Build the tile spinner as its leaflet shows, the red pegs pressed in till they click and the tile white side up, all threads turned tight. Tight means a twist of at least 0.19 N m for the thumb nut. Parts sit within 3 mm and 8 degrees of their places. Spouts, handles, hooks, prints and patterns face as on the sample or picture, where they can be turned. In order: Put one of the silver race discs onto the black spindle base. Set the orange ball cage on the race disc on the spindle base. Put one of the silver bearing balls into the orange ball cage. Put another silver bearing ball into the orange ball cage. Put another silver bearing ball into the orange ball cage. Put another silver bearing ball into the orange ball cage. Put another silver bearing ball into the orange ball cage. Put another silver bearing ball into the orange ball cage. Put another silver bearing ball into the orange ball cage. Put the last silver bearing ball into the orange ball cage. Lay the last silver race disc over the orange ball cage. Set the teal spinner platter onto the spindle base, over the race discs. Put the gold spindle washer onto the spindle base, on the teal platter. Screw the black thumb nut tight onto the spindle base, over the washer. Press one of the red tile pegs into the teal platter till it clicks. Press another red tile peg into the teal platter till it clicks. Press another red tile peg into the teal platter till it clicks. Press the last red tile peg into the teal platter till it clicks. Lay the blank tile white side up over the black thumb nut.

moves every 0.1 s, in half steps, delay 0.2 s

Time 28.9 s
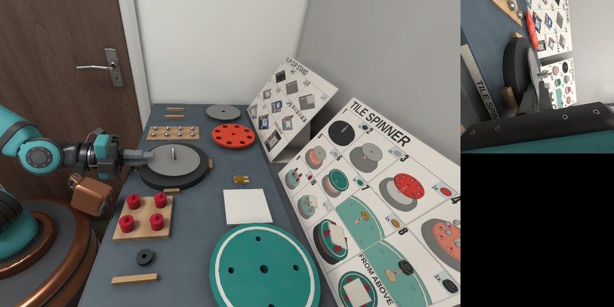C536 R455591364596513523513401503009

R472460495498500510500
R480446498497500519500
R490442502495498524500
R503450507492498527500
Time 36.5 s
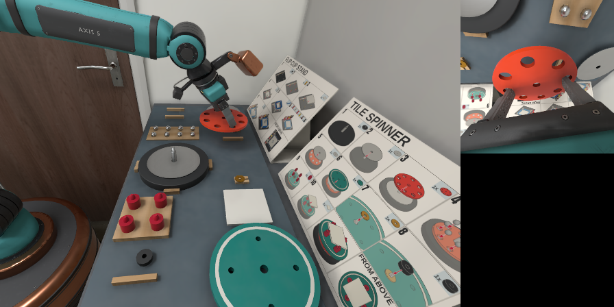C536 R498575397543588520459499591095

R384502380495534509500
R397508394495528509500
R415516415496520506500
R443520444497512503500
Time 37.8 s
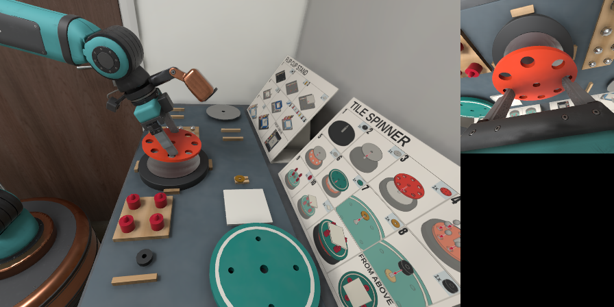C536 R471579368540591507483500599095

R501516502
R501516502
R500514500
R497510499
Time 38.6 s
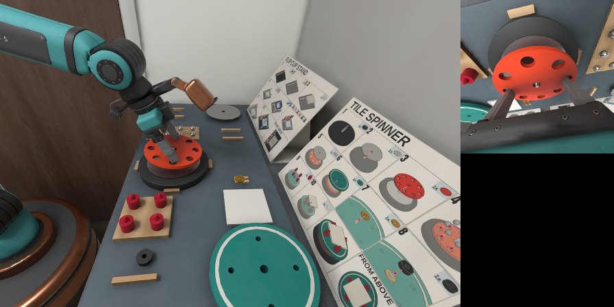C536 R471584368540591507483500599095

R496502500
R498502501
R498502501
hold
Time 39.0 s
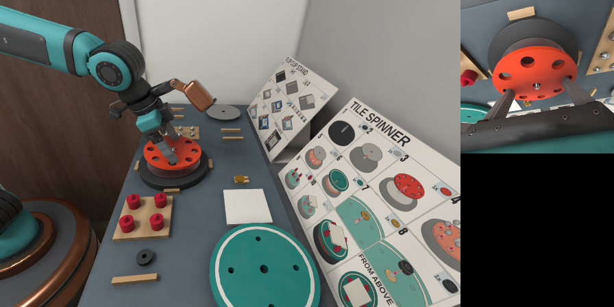C536 R470585368541591507483500599095

hold
hold
R497500499501500497500
R497506499502500495500
R496516500501500488500
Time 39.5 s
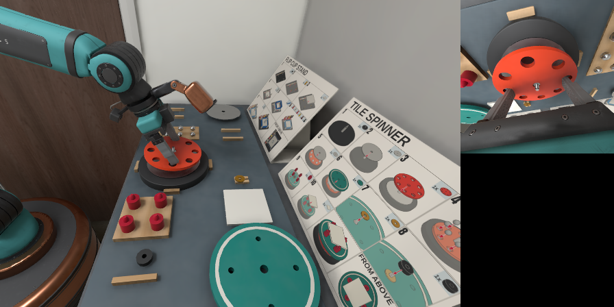C536 R471586368541591507483500599095

R496522502503500486500
R496524502501500487500
R497520499502500490500
R497514499
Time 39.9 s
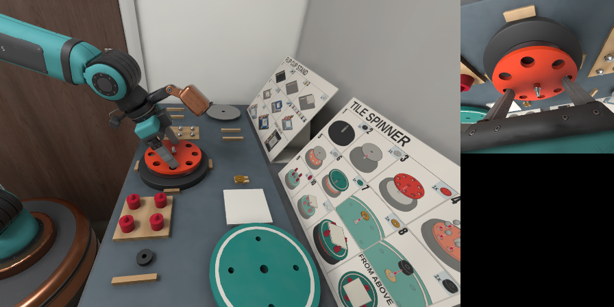C536 R470590368547588508483500599095

R496508500501500497500
hold
R498498501
hold
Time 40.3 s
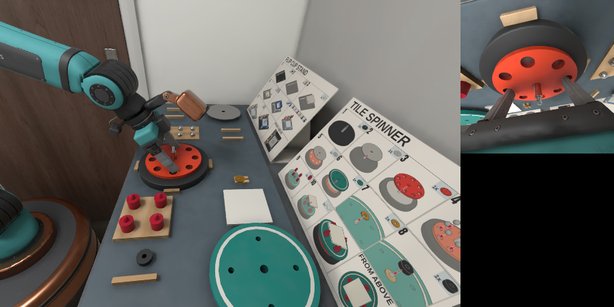C536 R470592368549587509483500599095

hold
R498498501500500500510
hold
hold
hold
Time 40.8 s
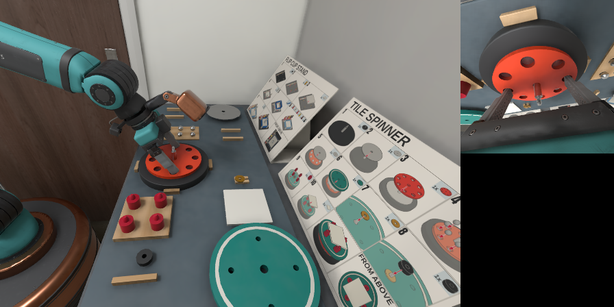C536 R470592368549587509483500599105

R498496501
R498494501
R498484501
R497472499
R495456504
R492444512499500503500
R484442533499502512500
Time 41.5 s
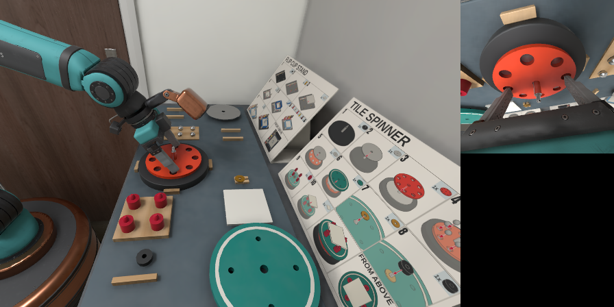C536 R471590368549587509483500599105

R473450562495502524500
R459470596494502537500
R446494626492504547500
R440514637493504553500
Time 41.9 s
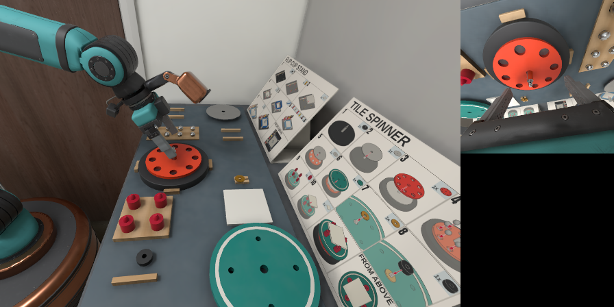C536 R467581375541591507484500599105

R440528637492504552500
R449530614493502544500
R462528582495502533500
R475520548498502520500
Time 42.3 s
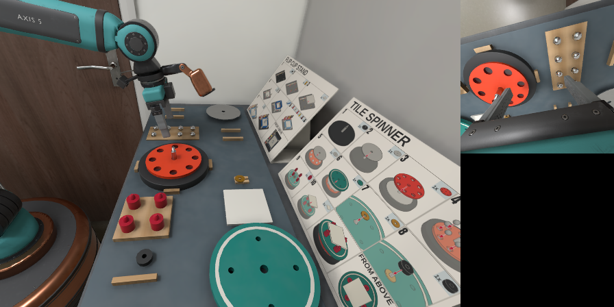C536 R458583398512599501486500599105

R486510523
R494502507502500504500
hold
hold
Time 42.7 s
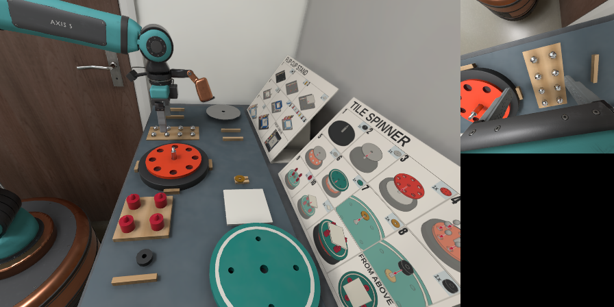C536 R454586407500600500487501599105

R498498501
hold
R498498501500500500460
R498498501500500500460
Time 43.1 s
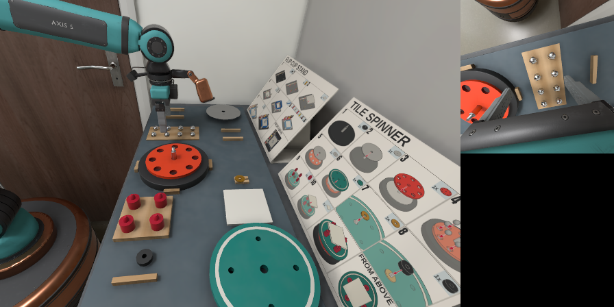C536 R454587407500600500487500599105

R498498501500500500460
R498498501500500500460
hold
hold
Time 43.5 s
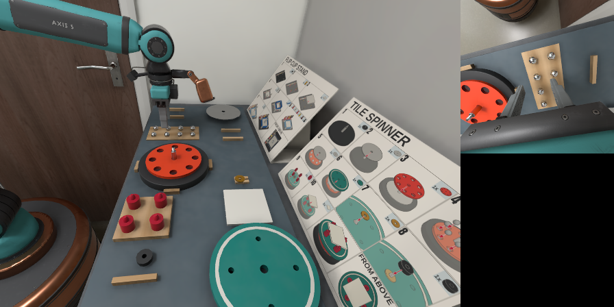C536 R454587407500600500487500599031

hold
R497500499
R497504499
R497518499
R497530499
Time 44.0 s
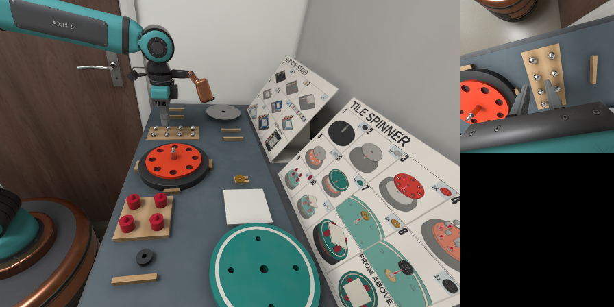C536 R454587407500600500487500599030

R498538501
R497536499
R498532501
R497528499
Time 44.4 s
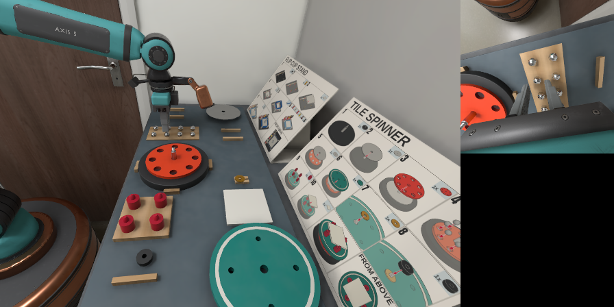C536 R454593407500600500487500599030

R497522499
R498516501
R498508501
hold
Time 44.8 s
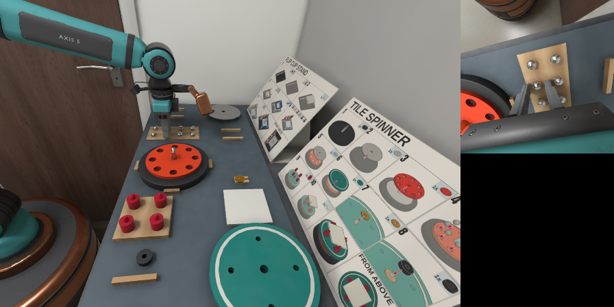C536 R454598407500600500487500599030

hold
hold
R497498499500500500480
hold
hold
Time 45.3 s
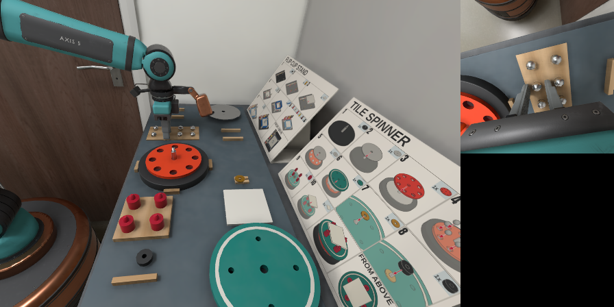C536 R454599407500600500487500599024

hold
R498496501
R498494501
R499484498
R499466498
R504450485
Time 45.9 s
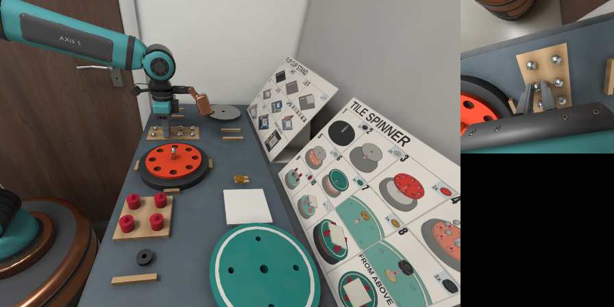C536 R454598407500600500487500599016

R515438465
R531446432
R547464403
R551488393
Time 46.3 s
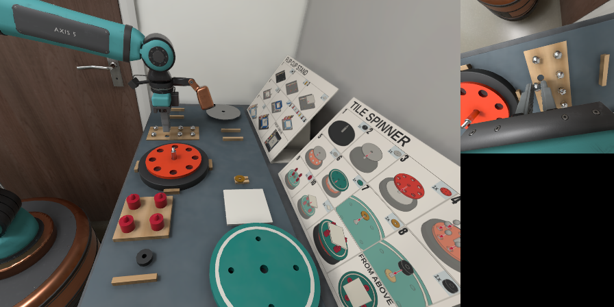C536 R457589402500600500487500599016

R547506403
R532518429
R518522457
R506518480
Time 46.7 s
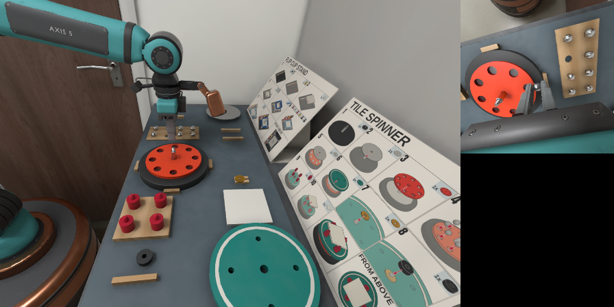C536 R465589385499600501487499599016

R501512493
hold
R498502501
hold
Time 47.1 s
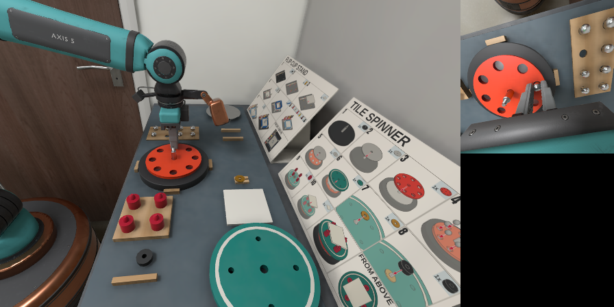C536 R466592382500600500487500599016

hold
hold
R496498502500500500514
hold
hold
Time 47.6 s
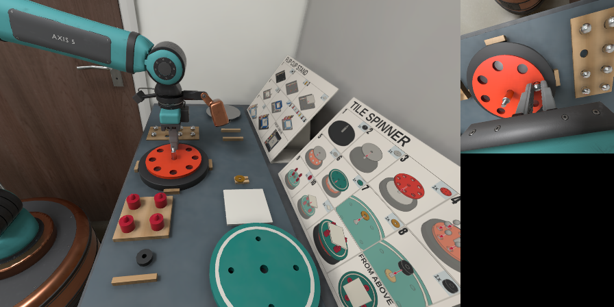C536 R466592382500600500487500599022

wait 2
R498494501
R498488501
R496476502
R492464506
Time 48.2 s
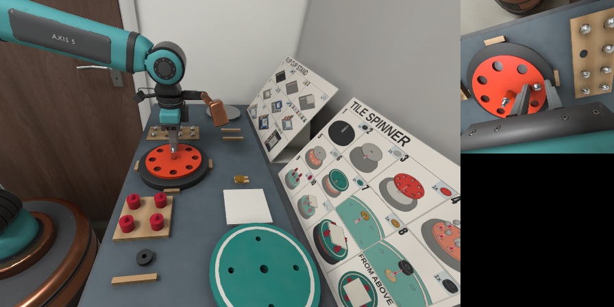C536 R466592382500600500487500599030

R477458521
R460460539
R437478565
R420500581
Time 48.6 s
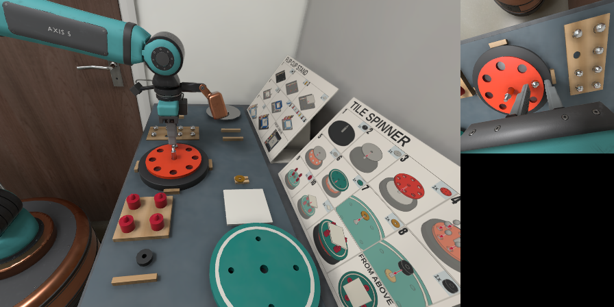C536 R463585385500600500487500599030

R414526588
R418540582
R436548563
R454546544
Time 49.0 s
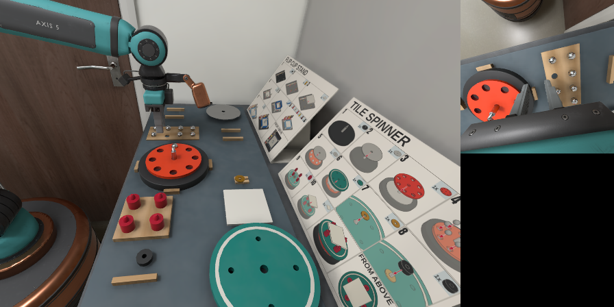C536 R450588399500600500487500599030

R474540525
R486534513
R493524505
R498516501
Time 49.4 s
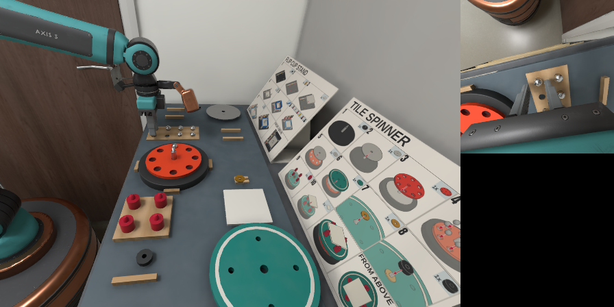C536 R444596405500600500487500599030

R497506499
hold
hold
hold
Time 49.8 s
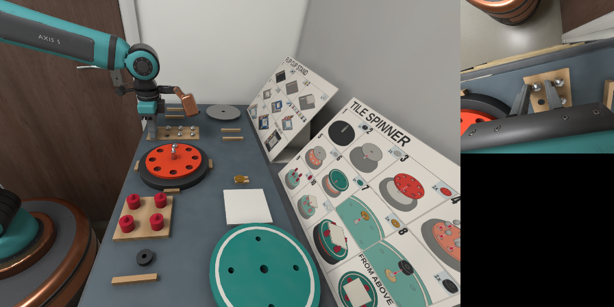C536 R443599406500600500487500599030

R498498501500500500481
hold
hold
hold
hold
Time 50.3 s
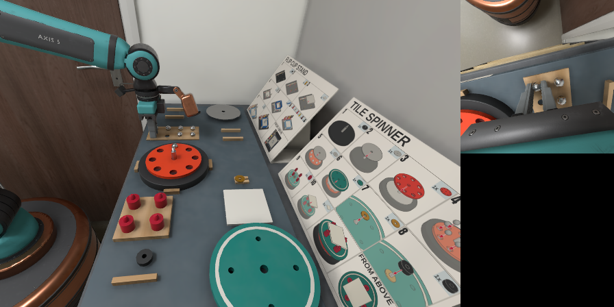C536 R443599406500600500487500599016

R499496498
R499490498
R497474499
R499454498
R504436485
R515430465
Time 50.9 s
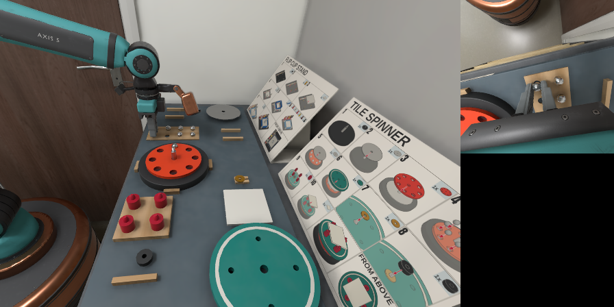C536 R443595406500600500487500599016

R531442430
R546460399
R554484383
R554502383
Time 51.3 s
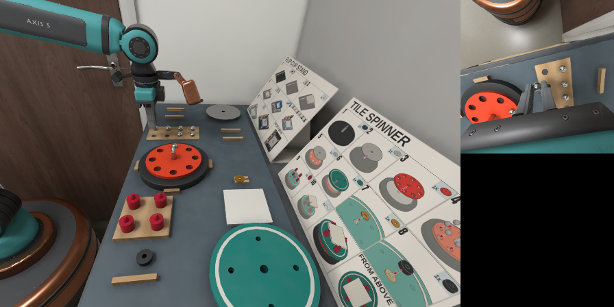C536 R448585395500600500487500599016

R542520405
R528530433
R513532466
R504528485
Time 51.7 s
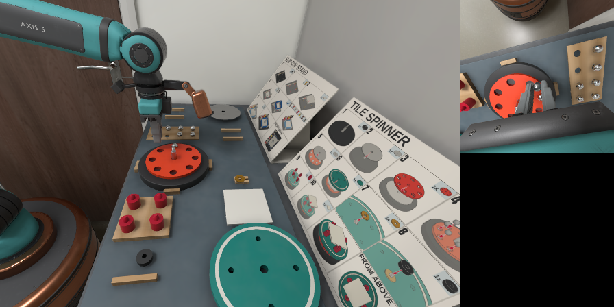C536 R456587378499600501487499599016

R499518498499500498500
R498512501
hold
R498500501
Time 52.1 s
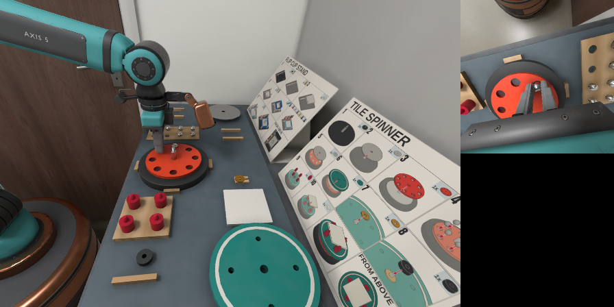C536 R457592376500600500487500599016

hold
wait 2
R498498501500500500514
hold
hold
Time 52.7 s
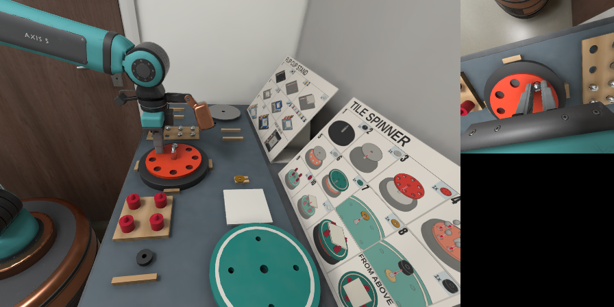C536 R457592376500600500487500599017

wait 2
R496494500
R496488502
R497474503
R500464509
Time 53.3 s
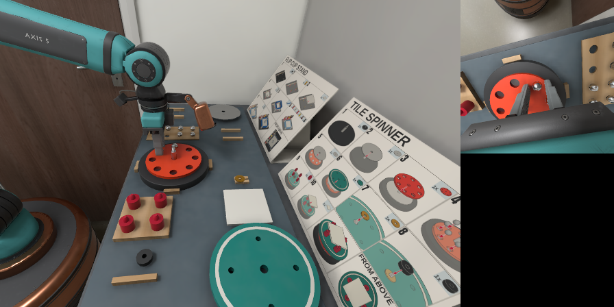C536 R457592376500600500487500599030

R504458529
R511460554
R519478588
R523502612
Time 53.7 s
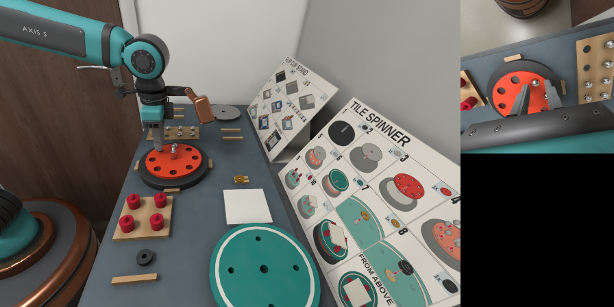C536 R458586379500600500487500599030

R526528620
R523540612
R516546587
R509546561
